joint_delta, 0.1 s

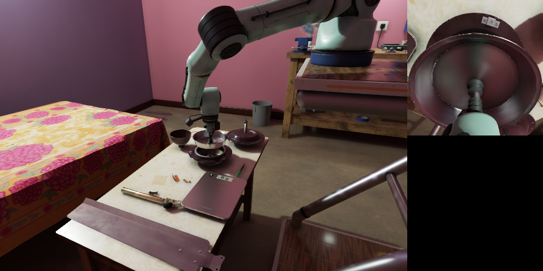R joints -49 99 -50 94 105 52 70, 694 -16 86, 1 0 -100, 84 -54 0, 0. Camera 320 824 525, 40 -82 -40, -91 -42 -3

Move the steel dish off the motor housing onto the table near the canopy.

R500498499502498501500500
